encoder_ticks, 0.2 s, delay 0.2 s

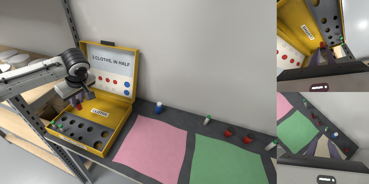R joints 131 119 -115 114 -95 84 -18, 345 -525 155, 40 12 -91, 28 -96 0, 44. L joints 77 41 -78 97 55 -103 105, 549 291 134, 26 37 -89, -82 58 0, 24. Torso joints 373. Base. Head 3 41. Camera 154 4 550, 75 4 -66, 5 -100 0
3535,3399,735,3340,970,3003,1841,44,2921,2510,1163,3147,2670,879,3248,24,373,0,0,2048,2081,2517

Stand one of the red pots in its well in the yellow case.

3535,3399,735,3340,969,3003,1842,44,2897,2592,1167,3119,2674,882,3314,20,373,0,0,2048,2081,2517
